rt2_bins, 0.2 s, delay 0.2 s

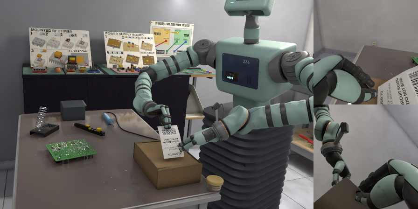R 541 41 165, 21 79 -58, 15 56 82, 0, tips 13 34 104, 18 42 105, 4 43 105. L 551 133 131, 20 -74 -64, -97 -26 -1, 3, tips 13 -32 105, 17 -48 106, 4 -47 106. Base. Camera 1190 764 513, -61 -74 -27, -78 62 7

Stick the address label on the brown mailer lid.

0 125 117 113 128 128 128 254 128 128 128 128 128 128 128 128 128 127 112 120 128 128 128 246 128 128 128 128 128 128 128 128 128 128 128 128
